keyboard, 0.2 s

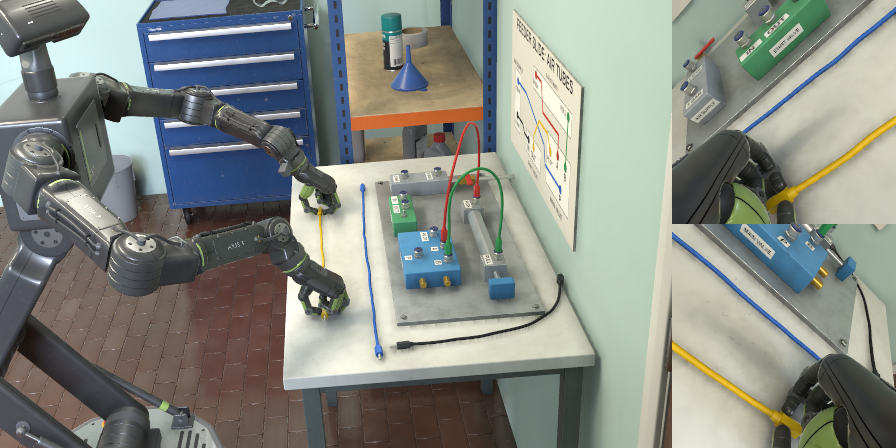R -100 985 1508, -8 100 -4, 100 9 4, 2, tips 17 34 106, 18 58 107, 6 44 63, -10 42 57, -22 41 51. L -117 984 1978, -9 100 3, -100 -9 -3, 2, tips 18 -34 106, 18 -58 107, 7 -44 63, -10 -41 57, -22 -41 52. Base. Camera 1802, -4 46 89, 100 8 0

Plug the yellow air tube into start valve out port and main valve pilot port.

R> a1 r2 s2 k7 x2 middle 0 1 -1 ring 0 1 -1 little 0 1 -1 L> r1 w2 i6 x2
